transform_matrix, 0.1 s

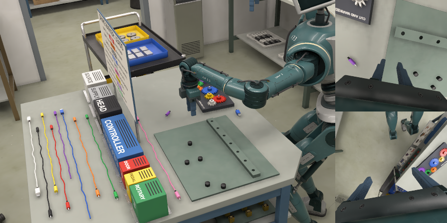R 355 -218 351, 0 0 -100, 0 100 0, 110. L 476 412 89, 0 -1 -100, -65 76 -1, 32. Base. Camera -63 1774 986, 37 -77 -52, -92 -38 -8
right matrix: -1.000 0.000 0.000 0.355 0.000 1.000 0.001 -0.218 0.000 0.001 -1.000 0.351; gripper: 0.110
left matrix: -0.758 -0.652 0.003 0.476 -0.652 0.758 -0.008 0.412 0.003 -0.008 -1.000 0.089; gripper: 0.032
base: 0.000 0.000 0.000

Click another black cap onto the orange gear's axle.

right matrix: -1.000 0.000 0.000 0.355 0.000 1.000 0.000 -0.218 0.000 0.000 -1.000 0.351
left matrix: -0.758 -0.652 0.004 0.462 -0.652 0.758 -0.005 0.464 0.000 -0.006 -1.000 0.088
